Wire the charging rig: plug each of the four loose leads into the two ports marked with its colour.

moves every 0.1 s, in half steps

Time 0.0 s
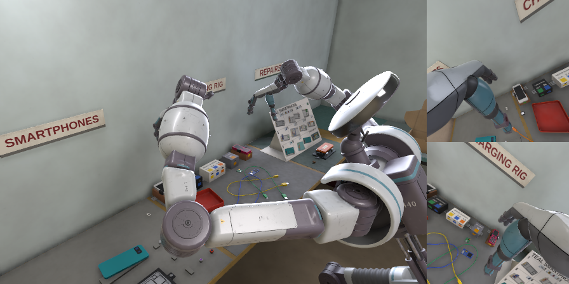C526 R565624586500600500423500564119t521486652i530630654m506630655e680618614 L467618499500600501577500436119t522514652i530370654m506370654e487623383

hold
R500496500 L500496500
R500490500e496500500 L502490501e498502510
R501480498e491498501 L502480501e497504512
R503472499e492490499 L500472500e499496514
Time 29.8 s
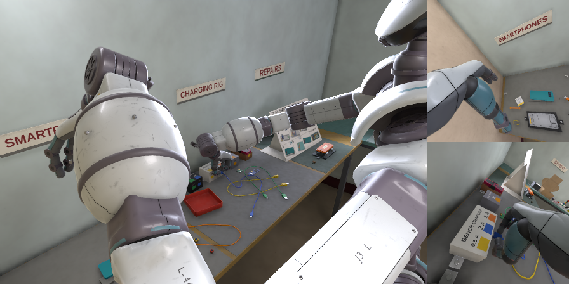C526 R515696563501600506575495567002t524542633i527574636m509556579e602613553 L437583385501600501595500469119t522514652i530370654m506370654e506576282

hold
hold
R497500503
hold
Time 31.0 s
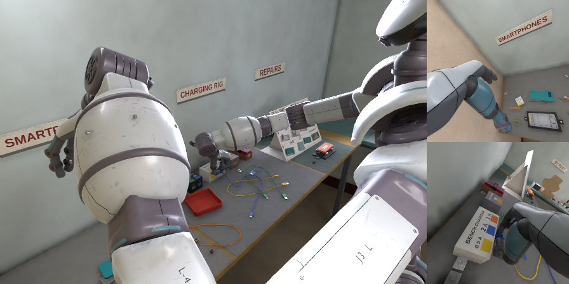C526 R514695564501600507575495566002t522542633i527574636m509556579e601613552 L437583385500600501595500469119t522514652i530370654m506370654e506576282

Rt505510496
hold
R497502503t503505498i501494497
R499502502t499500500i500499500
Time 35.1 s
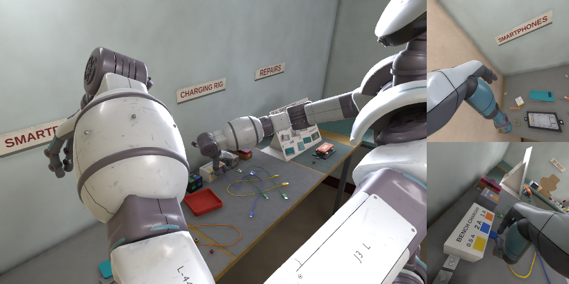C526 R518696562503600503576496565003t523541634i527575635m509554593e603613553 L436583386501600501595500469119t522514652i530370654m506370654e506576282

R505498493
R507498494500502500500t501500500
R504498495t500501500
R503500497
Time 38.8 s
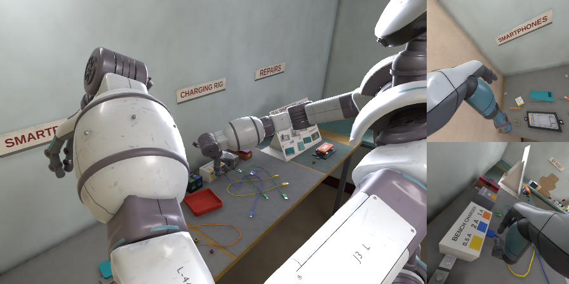C526 R519696561503600503576496564004t524541633i526576636m509555593e604613554 L436583385501600501595500469119t522514652i530370654m506370654e506577282

R506478490500498500500t500493500i499507500
R514460480500492500500t500490502i499509500
R523450470498484499500t500493501
R524450462498474499500t500497500e532470523
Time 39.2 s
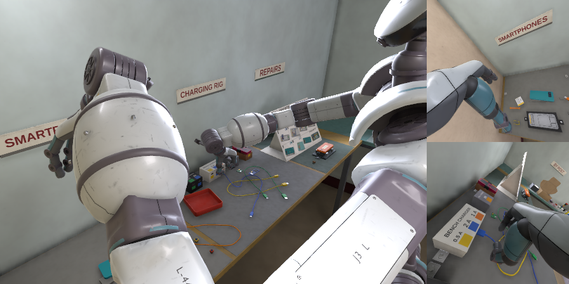C526 R521689557503600503573496569018t524531635i526585636m509555593e608611556 L436583386501600501595500469119t522514652i530370654m506370654e506577282

R525458460500466500500t500499499
R521468459500462500500
R523478460499460497500
R521480459498460499500
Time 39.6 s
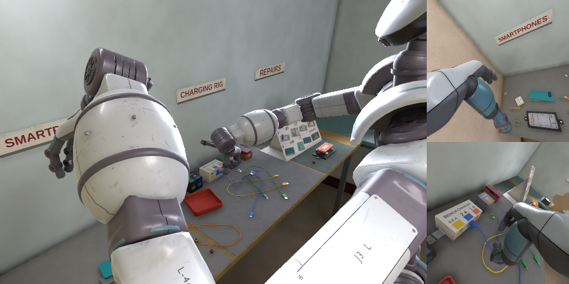C526 R526682548502600504553496585019t524531634i525586636m509555593e614606560 L437583385501600501595500469119t522514652i530370654m506370654e506576282

R521480459498460499500
R522484455498460499500e528478516
R522486455498460499500e525478514
R521490452500462500500e527482513
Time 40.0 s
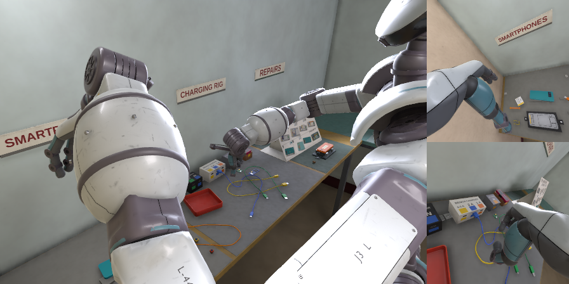C526 R530678540502600504527496596019t524531634i525586636m509555593e620602563 L437583385501600501595500469119t522514652i530370654m506370654e506576282

R524494451498462499500e526488510
R522494451497460501500e526488510
R523496453498460499500e528488511
R521498452500460500500e525488508
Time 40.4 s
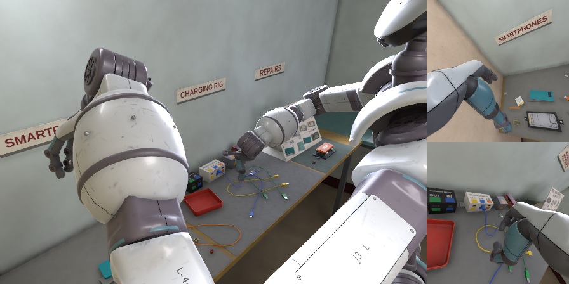C526 R536677529501600504496496600019t524531634i525586636m509555593e625600566 L436583386501600501595500469119t522514652i530370654m506370654e506577282

R521500452499462502500e526488506
R522504451497462501500
R523508453498460499500
R520510456498460499500
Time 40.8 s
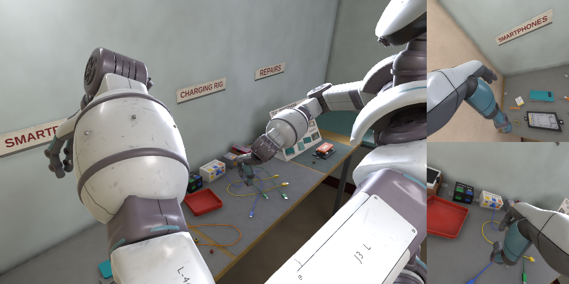C526 R540678519500600504469497595019t524531634i525586636m509555593e630598567 L436583385501600501595500469119t522514652i530370654m506370654e506576282

R520512456498460499500
R519514458498460499500
R518516460500460500500e524490505
R515518463499462502500e521490506
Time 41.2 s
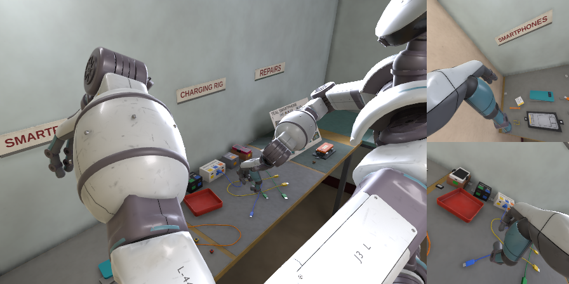C526 R544681511500600504443497582019t524531634i525586636m509555593e635597567 L437583385501600501595500469119t522514652i530370654m506370654e506576282

R511520468497462501500e522490504
R509526471498460499500e526492504
R505526476498460499500e525490503
R507530477497460501500e525492503
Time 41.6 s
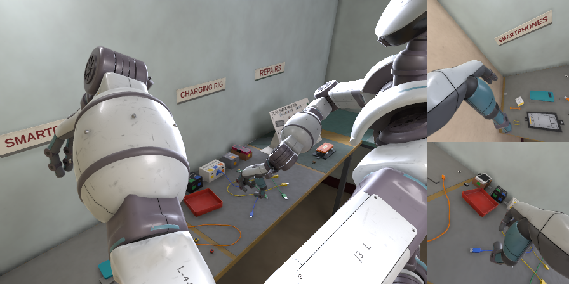C526 R545686505500600503423498564019t524531634i525586636m509555593e639595568 L436583385501600501595500469119t522514652i530370654m506370654e506576282

R508534480497462501500e525494503
R511538483497466501500e523496501
R510538485497470501500
R511534489498478499500
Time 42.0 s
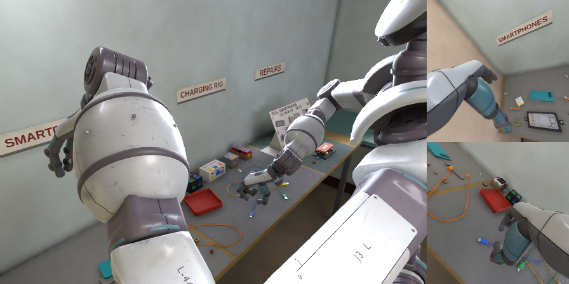C526 R547694501499600502410499544019t524531634i525586636m509555593e642595569 L436583385501600501595500469119t522514652i530370654m506370654e506576282

R507524494500488500500
R503510497499494502500
hold
hold
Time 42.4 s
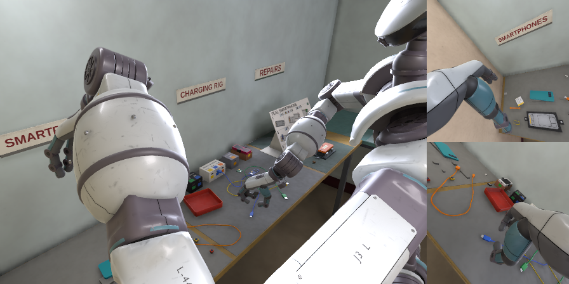C526 R548696501499600502408498540019t524531634i525586636m509555593e644595568 L436583385501600501595500469119t522514652i530370654m506370654e506576282

hold
R499508502t500504500i500496500
R497516501t500505500i500495500
R498530499i500495500
R498536499498502499500i500496500
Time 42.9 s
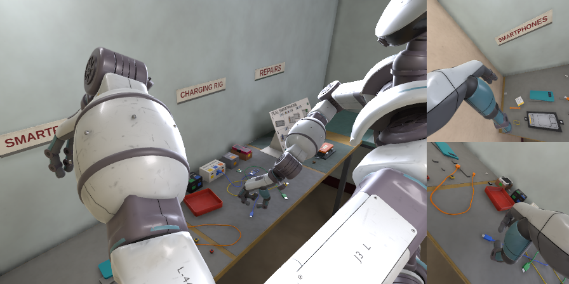C526 R548698501499600502408498540013t524534633i526582636m509555593e643597568 L437583385501600501595500469119t522514652i530370654m506370654e506576282

R500538500t500501500
R499532502t500502500e491512496
R500524500t500499499i500498499e490508498
R500518500t500504498i501494498m500499497
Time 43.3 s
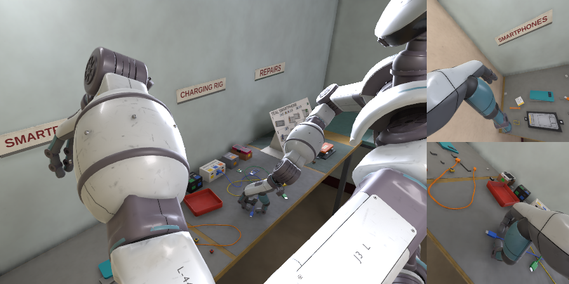C526 R548706501499600501409499541009t524537633i526578635m509555593e642600567 L437583385501600501595500469119t522514652i530370654m506370654e506577282

R500510500t500501500i500501500m500499500
Rt500502499i500499499m500500499
Rt500499501i499504501m500500502
Ri499504502
Rt500498502
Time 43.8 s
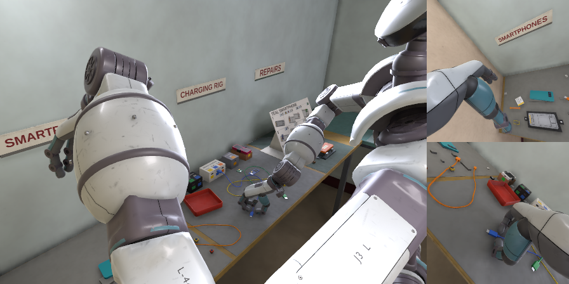C526 R548707501499600501409499541006t524539632i527577634m509554592e641600567 L437583385501600501595500469119t522514652i530370654m506370654e506577282

R500504500i499504503
R500508500t500498502
R500510500i499504503
Rt500498502i499505503
hold
Rt500497502i499505503
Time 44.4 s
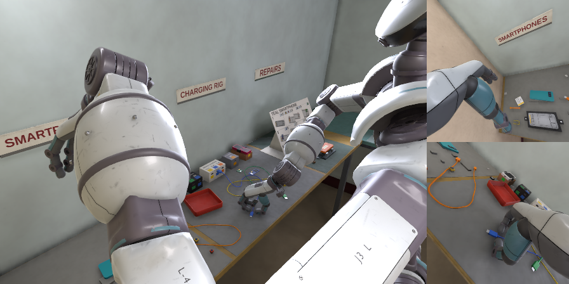C526 R548706501499600500409499541006t524539633i526578634m509554593e642600567 L437583385501600501595500469119t522514652i530370654m506370654e506577282

hold
Rt500500501i499502502
Rt500504501i500497502
R499508502i500496501
Rt500504500
R502508501t500503500i500496501
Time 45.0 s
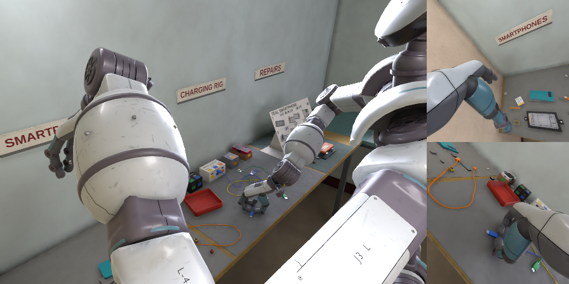C526 R547706501499600500409499541001t524542633i527574634m509554593e641600567 L437583385501600501595500469119t522514652i530370654m506370654e506577282

Ri500496501
Rt500503500i500496501
Rt500503500i500496501
Rt500503500i500496501
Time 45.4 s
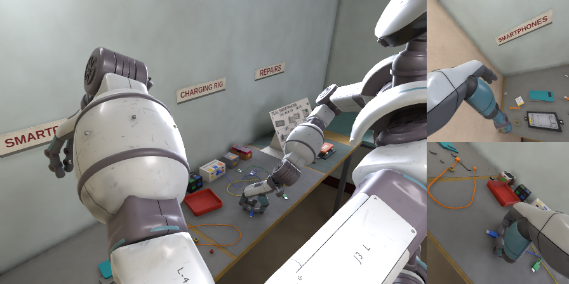C526 R547706501499600501409498541000t524545633i527569634m509554593e641600567 L437583385501600501595500469119t522514652i530370654m506370654e506577282

Rt500503500i500496501
Rt500504500
Ri500502501
Rt501504500
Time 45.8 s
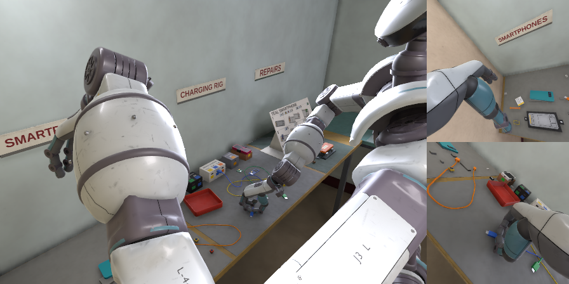C526 R547706501498600501409498541000t524548633i528566635m509554593e642600567 L437583385501600501595500469119t522514652i530370654m506370654e506577282

Rt501504500
Rt500504500
Rt500504500
R500506500
R500500500t500499500i499501501
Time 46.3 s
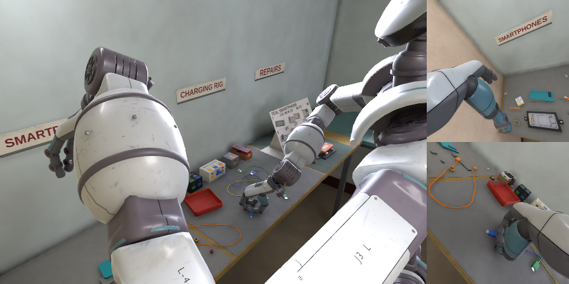C526 R548706501499600501409499541000t524551633i528569635m509554593e642600567 L437583385501600501595500469119t522514652i530370654m506370654e506577282

R499490502t501502498i500497499m500500499
R499472502t502506496i501494497m500499496
R500458500t501506497
R503458499t501503499i501497499m500500496
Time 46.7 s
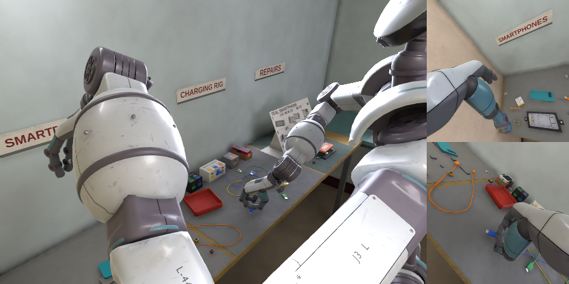C526 R548700501499600501409499541000t524551633i528568635m509553590e643598568 L436583385501600501595500469119t522514652i530370654m506370654e506577282

R503468499m500500496e502482505
R500484500t501503498m500500496
Rm500500496
R500502500m500500496
